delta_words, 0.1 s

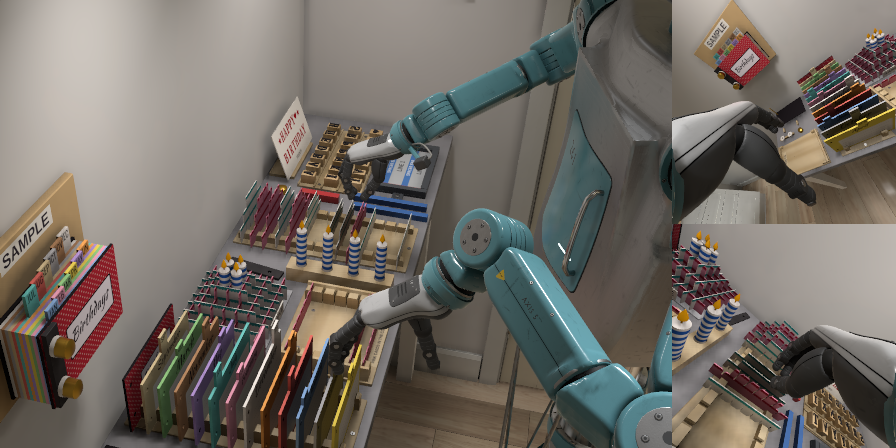R 74 901 1392, -13 99 3, -96 -14 25, 7, tips 15 35 124, 24 58 125, 6 58 125. L 87 749 777, 0 100 0, 100 0 0, 96, tips 15 12 123, 21 -106 124, 4 -106 125. Base. Camera 1016, 2 57 82, 100 -3 0

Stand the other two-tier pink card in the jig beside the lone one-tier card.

R down 27 away 7t500499500i500500500m500499500 L right 0
